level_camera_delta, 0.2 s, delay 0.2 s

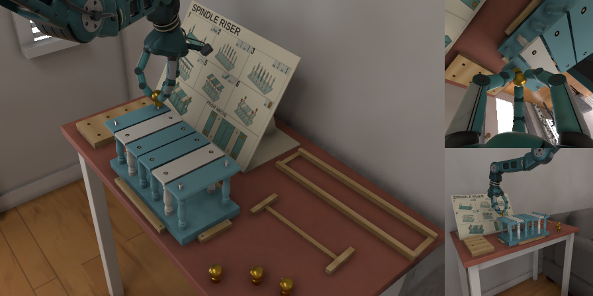R -140 589 952, -19 94 -27, -51 -33 -79, 22, tips 0 -17 152, 18 10 152, -18 10 152. Base. Camera 763, 1 62 78, 100 -1 0

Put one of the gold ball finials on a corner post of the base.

R500504500500500500485t500509496i488494494m511494495
